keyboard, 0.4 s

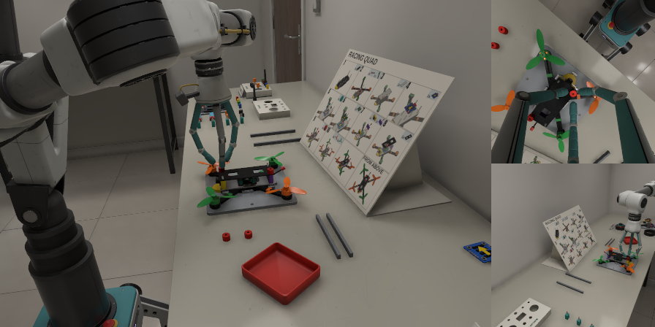R -87 353 784, 0 100 0, -26 0 97, 24, tips 0 -18 200, 16 9 199, -15 9 199. Base. Camera 428, -3 42 91, 100 8 0

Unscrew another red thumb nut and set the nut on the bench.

> f12 e2
